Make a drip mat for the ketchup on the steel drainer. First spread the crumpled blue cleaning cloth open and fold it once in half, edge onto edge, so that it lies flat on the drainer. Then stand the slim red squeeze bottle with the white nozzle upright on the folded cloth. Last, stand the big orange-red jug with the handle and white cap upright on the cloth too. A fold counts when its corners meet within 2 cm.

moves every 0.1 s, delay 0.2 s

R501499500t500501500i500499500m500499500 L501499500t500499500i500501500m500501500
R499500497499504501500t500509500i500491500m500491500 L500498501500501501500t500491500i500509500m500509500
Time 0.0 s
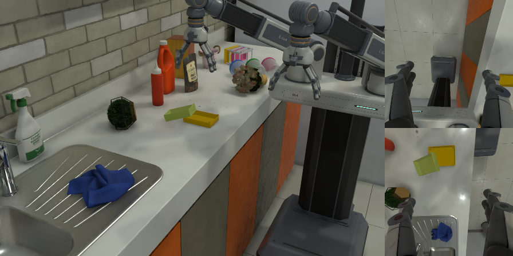C527 R505615617500600500587500451126t500425646i512574647m488574647e526563626 L583614548500600500413500549126t500575645i512426647m488426647e602562562

R495503492498510503500t500512500i500488500m500488500 L498498502499502503500t500488500i500512500m500512500
R489508483495522505500t500511500i500489500m500489500 L495497503498505506500t500489500i500511500m500511500
R481514473492534507500t500508499i500490499m500490499 L492496504497508509500t500492500i500511500m500511500
R475518464489544509500t500506500i500489500m500489500 L489495504495510512500t500493500i500511500m500511500
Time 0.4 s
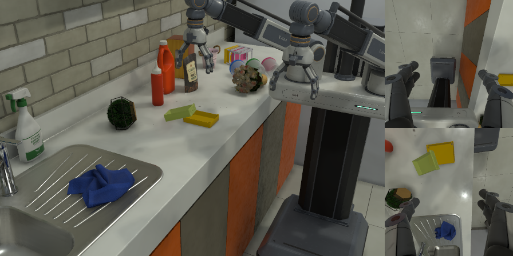C527 R504615615499600499584501446115t500433646i512565647m488565647e526564625 L582613548498600500413499550116t500567646i512434647m488434647e602562562

R472521459486549509500t500506500i500489500m500489500 L488494505494511513500t500494500i500511500m500511500
R471522457482551509500t500506500i500488500m500488500 L487494505494512514500t500494500i500511500m500511500
R470522456479551508500t500507500i500489500m500489500 L486494505493512514500t500494500i500511500m500511500
R469522457477551506500t500508500i500489500m500489500 L486495505493512513500t500493500i500511500m500511500
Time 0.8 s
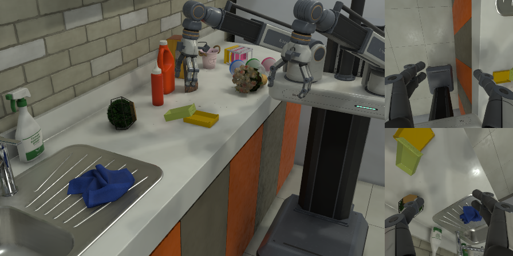C527 R493624600483598489535496406091t500443646i512551647m488551647e525571619 L577612550481598494423489562091t500557646i512449647m488449647e606562566

R469522457474550504500t500508500i500488500m500488500 L487495506492511513500t500492500i500511500m500511500
R470522457471548503500t500509500i500488500m500488500 L487495505491511513500t500491500i500512500m500512500
R470522456469547502500t500509500i500490500m500490500 L487495505491511513500t500491500i500512500m500512500
R470522456467546500500t500509500i500495500m500495500 L487495505490511513500t500491500i500511500m500511500
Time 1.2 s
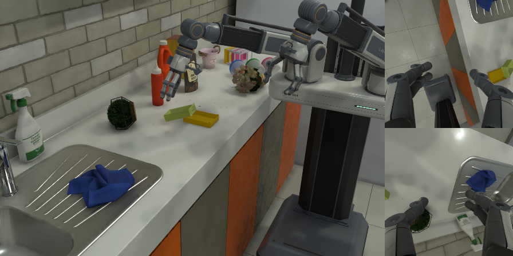C527 R481632585466592480477471407071t500451646i512539647m488539647e523582609 L571610551465593490435483574073t500550646i512460647m488460647e611564570

R469523456465544499500t500511500i500496500m500496500 L486495505490510513500t500491500i500506500m500506500
R469523457463542498500t500508500i500499500m500499500 L486495506489510513500t500489500i500504500m500504500
R470523457461540497500t500507498i500492498m500492498 L486495506489510512500t500488500
R470523457459538495500t500504500i500499500m500499500 L487496506489509512500t500492498i500507498m500507498
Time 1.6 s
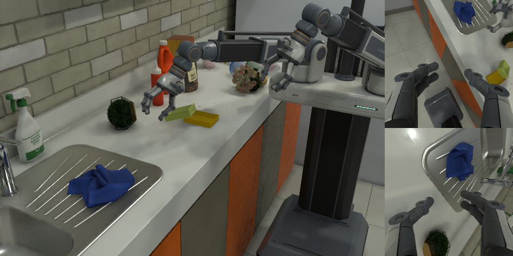C527 R466643565447579469428438467049t500464646i512530647m488530647e520595599 L564608553445582484451484586048t500538646i512473647m488473647e616568575

R470523456457536494500t500507499i500496499m500495499 L487495505488509512500t500496500i500501500m500501500
R470522458457532494500t500502501i500503501m500503501 L487495505488508512500t500498500i500499500m500499500
R472521461458528494500 L487496504488507511500
R478517468465522494500 L490497504491506509500
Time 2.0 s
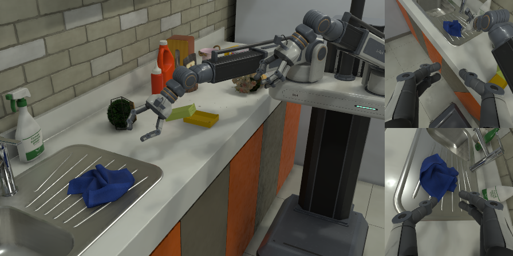C527 R453653547433563461426446541038t500471645i512526646m488526646e515611588 L558606555430569480465492593035t500528645i512476646m488476646e619573579

R485511477475515496500i500501500 L494497503493504507500
R492504488486508498500 L497497502496502504500
R498501496
hold
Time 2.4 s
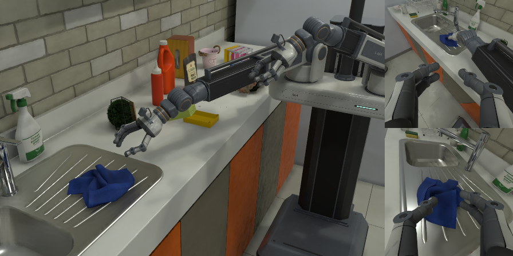C527 R445659535425549457440476577042t500470646i512529647m488529647e510625578 L553605556422558477472500596036t500527646i512474647m488474647e621578582

R501498500 L502499501
hold
hold
hold
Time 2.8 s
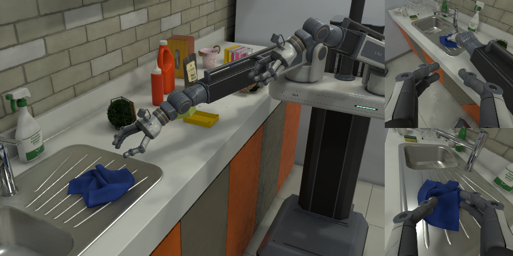C527 R444659534424549456441479578042t500470646i512529647m488529647e510626577 L553605556421557477472500596036t500527646i512474647m488474647e621579582

R501497501 L502498501
R502496502 L502497501
hold
L502498501
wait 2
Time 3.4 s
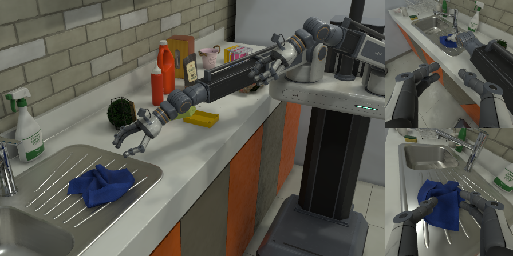C527 R444659535424549456441478578042t500470646i512529647m488529647e510626577 L553605556421557477472500596036t500527646i512474647m488474647e621579583

hold
R501501500e500503500 L501502501e500504499
R501508501e500510500 L501509501e499511500
R501517501e500519500 L501518501e500519500
R501524501e500526500 L501525500e500525500
R501527500e500528499 L501527500e500528500
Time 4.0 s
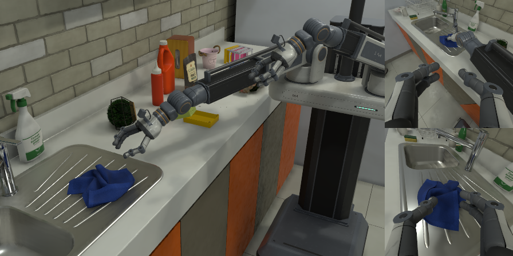C527 R444660535424549456441478578042t500470646i512529647m488529647e510627577 L553607556421557477472500596036t500527646i512474647m488474647e622581583

R501525500e500527499 L501525500e501526500
R501523500e500525500 L502523501e501525500
R501521501e500523500 L502521501e500523501
R501517501e500519500 L501517501e500519500
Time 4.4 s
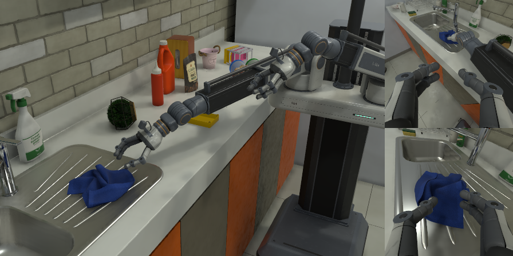C527 R444671535424549456441478578042t500470646i512529647m488529647e510638577 L553618556421557477472500596036t500527646i512474647m488474647e621591583

R501509501e500512500 L501509501e500511500
hold
hold
hold
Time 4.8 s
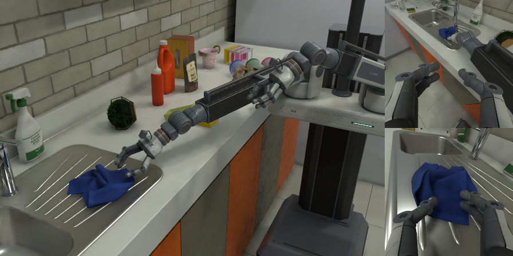C527 R444679535424549456441478578042t500470646i512529647m488529647e510646577 L553625556421557477472500596036t500527646i512474647m488474647e621599583

hold
hold
hold
R502501500499501500500
R502503500
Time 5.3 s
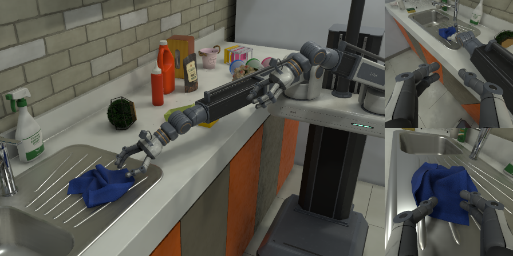C527 R444679535424549456441478578042t500470646i512529647m488529647e510646577 L553625556421557477472500596036t500527646i512474647m488474647e622599583

R502504500
R501504501
R501505501
R501505501
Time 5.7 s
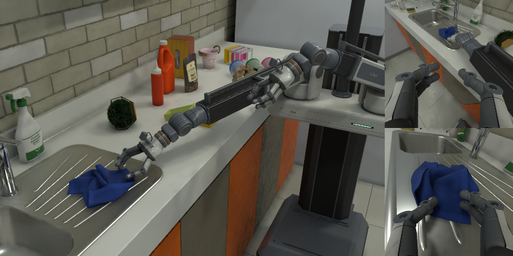C527 R445680535424548457442479579042t500470646i512529647m488529647e510647577 L553625556421557477472500596036t500527646i512474647m488474647e622599583

R501505501
R501505501
R501505500
R501505500
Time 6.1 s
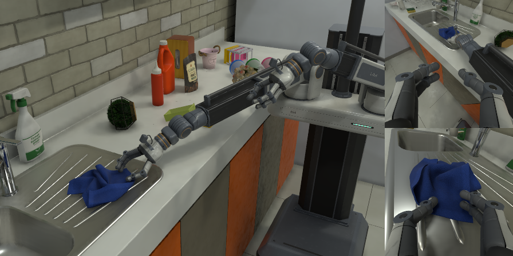C527 R445683535424548457442479579042t500470646i512529647m488529647e510649577 L553625556421557477472500596036t500527646i512474647m488474647e622599583

R501498501t500499500
hold
R500498501
hold
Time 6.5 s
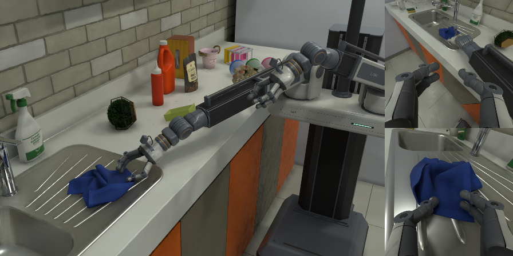C527 R445683535424548456442480579041t500471646i512529647m488529647e510650577 L554625556421557477472500596036t500527646i512474647m488474647e622599583

hold
Rt500498500
Rt500503500i500496500m500496500
Rt500505500i500495500m500494500
Ri500495500
Rt500505500i500495500m500494500
Rt500505500i500495500m500494500
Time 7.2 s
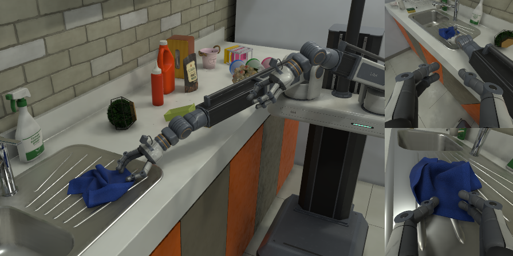C527 R445683535424548457442479579035t500474645i512525647m488525647e510650577 L553625556421557477472500596036t500527646i512474647m488474647e621599583

R501500500t500505500i500495500m500494500
R501501500t500505500i500495500m500494500
R501503500t500505500i500495500m500494500
R501504501t500505500i500495500m500493499
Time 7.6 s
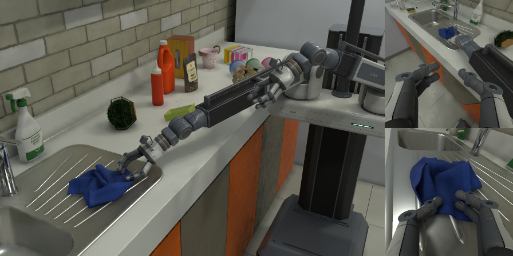C527 R445684535424548457442479579023t500479645i512520647m488519647e510650577 L553625556421557477472500596036t500527646i512474647m488474647e622599583

Rt500505500i500495500m500493499
Rt500505500i500495500m500492499
Rt500505500i500495500
Rt500505500i500495500m500492499
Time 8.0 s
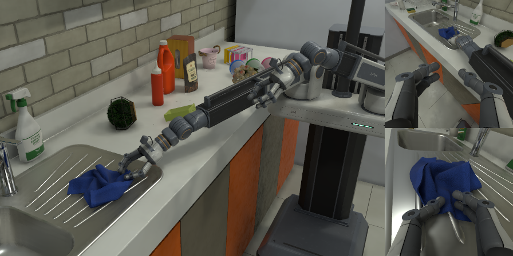C527 R445684535424548456442479579015t500484645i512515647m488518648e510651577 L554625557421557477472500596036t500527646i512474647m488474647e622599583

Rt500505500i500494500m500491499
Rt500505500i500494500m500496499
R501504499t500505500i500494500m500496498
Rt500505500i500494500
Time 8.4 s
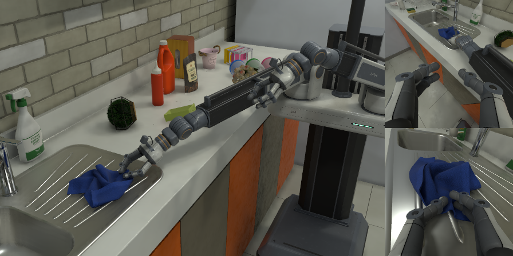C527 R445684535423547457442478579004t500491646i512508647m488516649e510651577 L554625557421557477472500596036t500527646i512474647m488474647e622599583

Rt500505500i500494500
Rt500504498i500496498m500492498
Rt500515492i500487493m500483494
Rt500525484i500479487m500474489
Rt500526482i500477486m500472487
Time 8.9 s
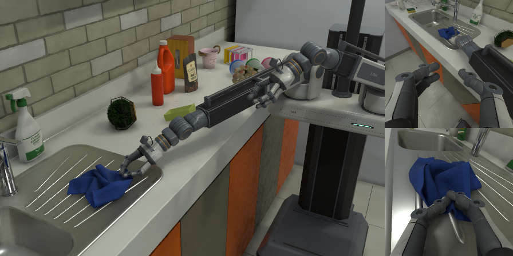C527 R445684535423548457442478578000t500495646i512504648m488518648e510651577 L554625556421557477472500596036t500527646i512474647m488474647e622599583

Rm500475489
Ri500479488
Rt500522485
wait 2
R503500500 L499499501
R504494501 L498499501500501500500
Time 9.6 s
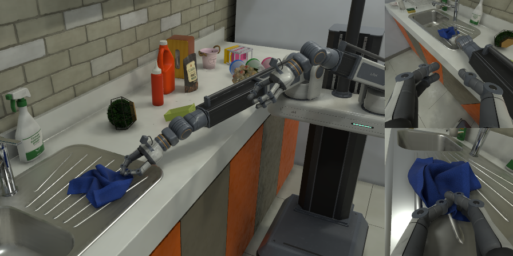C527 R444684535423548457442478579000t500501643i512500645m488513647e510651577 L554625557421557477472500596036t500527646i512474647m488474647e622599583

R506484503 L497499503500503501500
R509473506501499499500 L496499504500504502500
R512463511503498499500t500518489i500484492m500480492 L493499507500505502500
R514457515506497499500t500512493i500489494m500485494 L490499508500505502500
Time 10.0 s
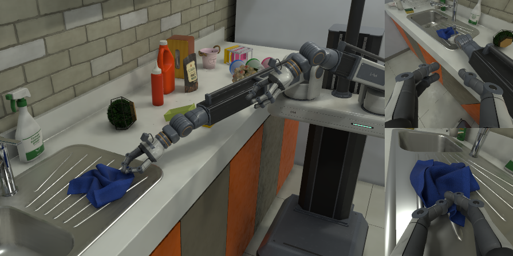C527 R446680536424548457442479578000t500501643i512499645m488512647e511648578 L552625557420557479475500597036t500527646i512474647m488474647e621599582

R517454519509495498500t500509495i500492496m500488495 L487499510500506502500
R520451521512493498500t500509495 L486500511500506503500
R521450522514492497500 L485500512500507503500
R521450522514492497500t500511494i500489494 L485500512500507503500
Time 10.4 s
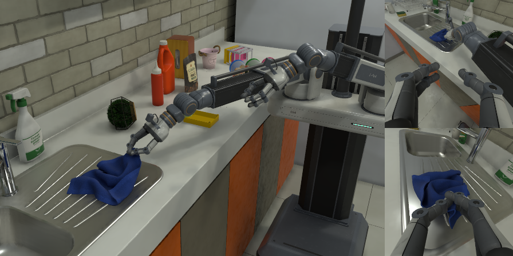C527 R452664542428554457437473573000t500500643i512501646m488512647e515633583 L548625560418555485482499598036t500527646i512474647m488474647e619600582

R520449523514491497500t500513492i500487493m500485493 L485499512500507503500
R520449523513491497500t500516490i500485492m500483492 L485500512500506503500
R521450523513491497500t500518488i500483490m500481491 L485500512500506503500
R521450522513490496500t500521486i500481489m500479489 L485500512500506503500
